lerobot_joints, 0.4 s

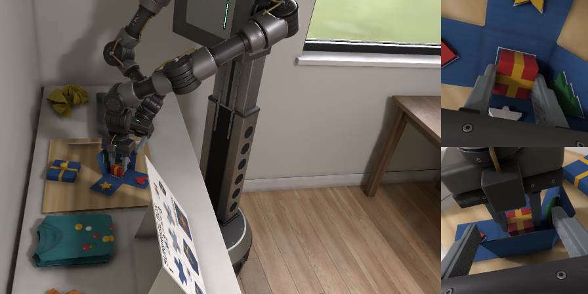R joints 27 22 -105 95 61 -39 -146, 450 -50 99, 84 32 -43, 35 -94 -1, 83. L joints 63 -16 -114 40 -60 -5 -10, 498 -33 43, 0 0 -100, 36 -93 0, 39. Torso joints 911. Base. Camera 1304 975 1040, -68 -48 -56, -65 75 14
{"right_j1.pos": 27.1, "right_j2.pos": 21.8, "right_j3.pos": -104.8, "right_j4.pos": 94.6, "right_j5.pos": 61.3, "right_j6.pos": -38.8, "right_j7.pos": -146.4, "right_grip.pos": 75, "left_j1.pos": 63.4, "left_j2.pos": -15.5, "left_j3.pos": -114.1, "left_j4.pos": 39.6, "left_j5.pos": -60.4, "left_j6.pos": -4.5, "left_j7.pos": -9.5, "left_grip.pos": 36, "t1.pos": 911.2, "forward.pos": 0.0, "left.pos": 0.0, "turn_left.pos": 0.0}

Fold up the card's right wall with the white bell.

{"right_j1.pos": 28.3, "right_j2.pos": 20.0, "right_j3.pos": -103.5, "right_j4.pos": 89.5, "right_j5.pos": 57.8, "right_j6.pos": -37.2, "right_j7.pos": -142.5, "right_grip.pos": 66, "left_j1.pos": 63.0, "left_j2.pos": -15.9, "left_j3.pos": -114.5, "left_j4.pos": 38.3, "left_j5.pos": -60.1, "left_j6.pos": -4.1, "left_j7.pos": -10.0, "left_grip.pos": 30, "t1.pos": 910.6, "forward.pos": 0.1, "left.pos": 0.0, "turn_left.pos": 0.0}
